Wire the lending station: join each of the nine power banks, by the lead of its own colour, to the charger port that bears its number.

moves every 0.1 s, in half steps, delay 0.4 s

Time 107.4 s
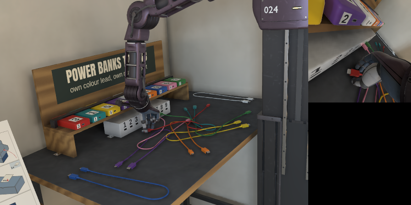C517 R486622554500600500543500590024t513521605i520557606m505558606r491535552l482533547e492513533

hold
Rr500499501
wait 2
R502498498500496500500
R502498500500490500500
R502498500500482500500
R502500500500474500500
R502500500500468500500
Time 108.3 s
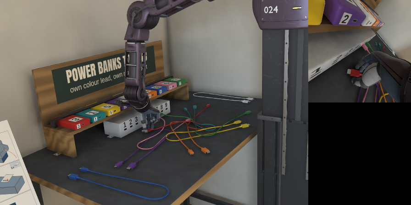C517 R485622554500600500543500590023t513521605i520557606m505557606r491534555l482532550e492513533

R504498499500468500500
R502498500500470502500
R502500500500476502500
R502502500500484500500
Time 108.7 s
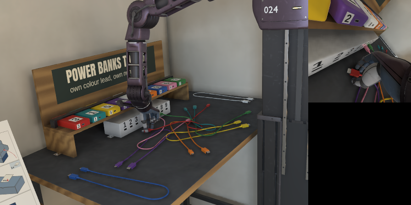C517 R485622554500600500529500596023t513521605i520557606m505557606r491534555l482532550e492513533

R502502500500490500500
hold
hold
R500500498500496500500t500506500i499494500m500494500
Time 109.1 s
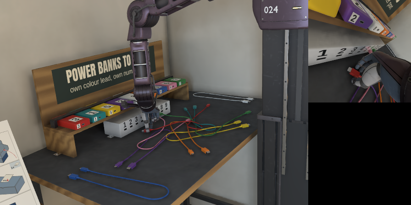C517 R486622555500600500509500600023t513521605i520557606m505557606r491534555l482532550e492512534

R500500498500494500500
R500500498t500506500i500494500
R500500498502498500500t500506500i500494500m500494500
Rt500502500i500494500m500494500
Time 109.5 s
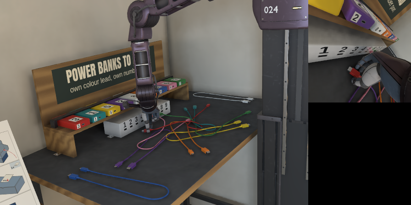C517 R486622555500600500505500600023t513521605i520557606m505557606r491534555l482532550e492512534

R502500498500500500500t500507498i499497499m500497499
Rt501516494i499494497m499495496r500500499l500501499
Rt502524491i498491496m499492495r500500497l501500498
Rt503525490i498489496m499490495
